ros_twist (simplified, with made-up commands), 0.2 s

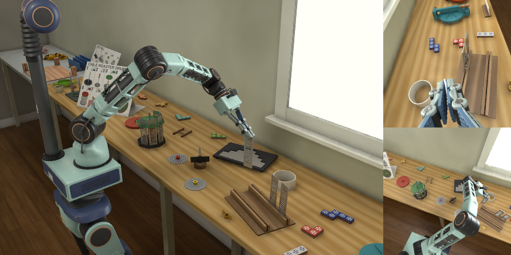R 574 -316 1119, 15 -70 -70, -98 -21 0, 2. Base. Camera -462 -1333 1809, 54 73 -42, 80 -60 -2

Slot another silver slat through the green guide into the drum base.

twist: {linear: {x: 0.024, y: 0.184, z: 0.039}, angular: {x: 0.01, y: -0.01, z: 0.71}}
gripper: {position: 0.000}
cmd_vel: {linear: {x: 0.000, y: 0.000}, angular: {z: 0.00}}
